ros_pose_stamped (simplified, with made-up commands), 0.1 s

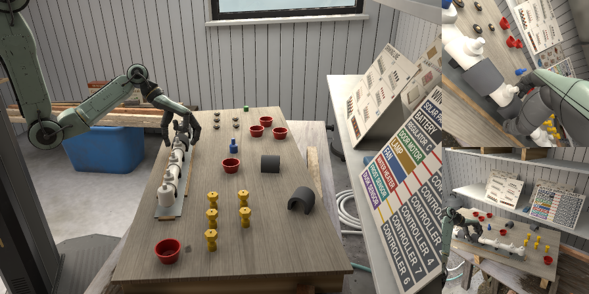R 484 -27 775, -9 -37 -92, 97 -25 1, 68, tips 19 12 149, 31 100 150, 8 100 150, -14 50 75. Base. Camera 396 -1098 1264, 19 88 -44, 97 -24 -7
pose: {position: {x: 0.4843, y: -0.0269, z: 0.7747}, orientation: {x: 0.775, y: 0.600, z: -0.152, w: 0.124}}
gripper: {position: 0.0683}
thumb: {thumb_x: 0.0189, thumb_y: 0.0125, thumb_z: 0.1487}
index: {index_x: 0.0309, index_y: 0.0996, index_z: 0.1498}
middle: {middle_x: 0.0081, middle_y: 0.1001, middle_z: 0.1499}
ring: {ring_x: -0.0135, ring_y: 0.0500, ring_z: 0.0751}
base: {forward: 0.0000, left: 0.0000, turn_left: 0.000}

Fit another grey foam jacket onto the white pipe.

pose: {position: {x: 0.4844, y: -0.0269, z: 0.7826}, orientation: {x: 0.775, y: 0.600, z: -0.151, w: 0.124}}
gripper: {position: 0.0724}
thumb: {thumb_x: 0.0189, thumb_y: 0.0095, thumb_z: 0.1487}
index: {index_x: 0.0309, index_y: 0.1026, index_z: 0.1498}
middle: {middle_x: 0.0081, middle_y: 0.1031, middle_z: 0.1498}
ring: {ring_x: -0.0135, ring_y: 0.0480, ring_z: 0.0791}
base: {forward: 0.0001, left: 0.0000, turn_left: 0.000}
